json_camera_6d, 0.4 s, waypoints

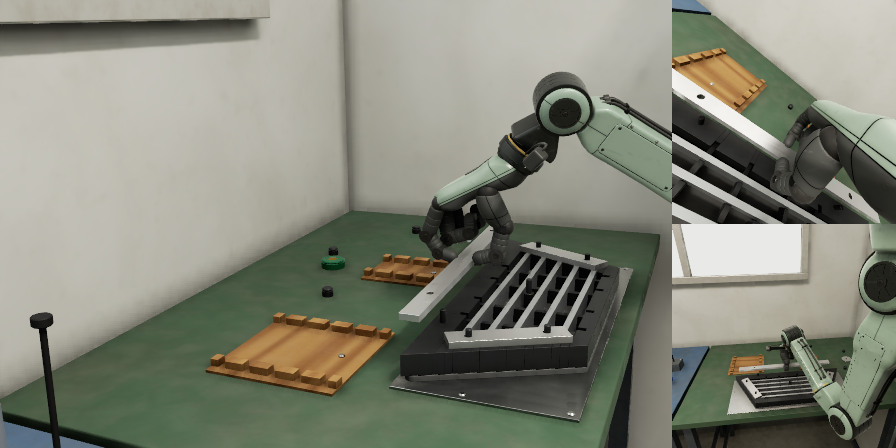R 186 58 1115, 3 97 26, -90 -8 44, 10, tips 22 35 128, 24 75 130, 8 54 76, -13 52 68. Base. Camera 417, -4 -97 -25
{"arm": {"position": [0.186, 0.058, 1.115], "rotation": [-0.443, 0.244, -0.862, -0.896, -0.084, 0.437], "gripper": 0.010, "thumb": [0.022, 0.035, 0.128], "index": [0.024, 0.075, 0.130], "middle": [0.008, 0.054, 0.076], "ring": [-0.013, 0.052, 0.068]}, "base": [0.000, 0.000, 0.000]}

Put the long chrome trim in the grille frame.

{"arm": {"position": [0.202, 0.061, 1.124], "rotation": [-0.444, 0.250, -0.861, -0.895, -0.079, 0.438], "gripper": 0.000, "thumb": [0.023, 0.041, 0.126], "index": [0.025, 0.069, 0.128], "middle": [0.008, 0.053, 0.076], "ring": [-0.013, 0.052, 0.068]}, "base": [0.001, 0.000, 0.000]}
